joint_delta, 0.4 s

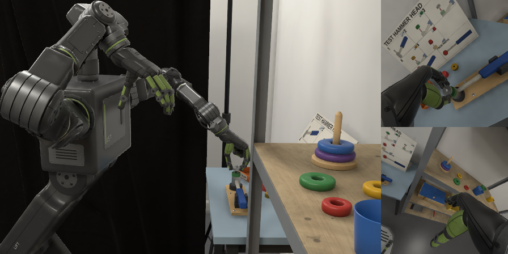R joints 133 63 -66 132 -67 109 -105, 269 -220 424, 0 0 -100, 100 -1 0, 96, tips 15 -12 123, 21 106 124, 4 106 125, -13 107 122, -28 104 102. L joints 101 79 -118 127 -136 59 -106, 427 337 96, 1 0 -100, -98 -19 -1, 22, tips 15 -27 125, 24 -63 126, 7 -63 125, -10 -43 56, -22 -42 51. Torso joints 407. Base. Camera 591 -1173 636, -21 94 -25, 98 22 1

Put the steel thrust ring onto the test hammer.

Rt500500500r500500500 L485495495495481490514485t502490497i498508498m500502499r500500500l500500501 B500500500
